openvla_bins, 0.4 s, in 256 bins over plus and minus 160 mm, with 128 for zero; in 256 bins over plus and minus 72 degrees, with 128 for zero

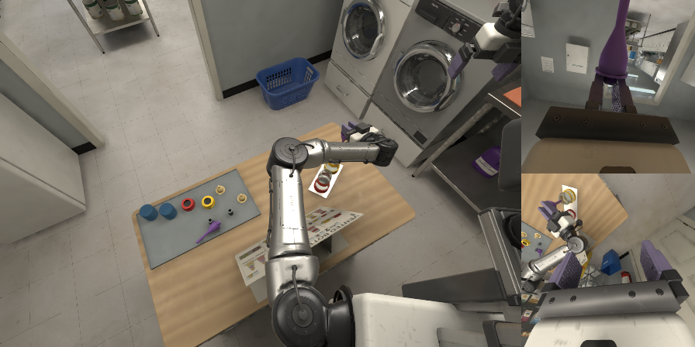R 535 -253 598, 4 49 87, 99 9 -10, 94. L 322 -168 891, -36 -57 73, -92 36 -17, 17. Base. Camera 1002, -4 -49 -87

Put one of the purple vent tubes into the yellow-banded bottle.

128 128 128 128 128 128 255 129 132 136 128 128 128 1 128 128 128
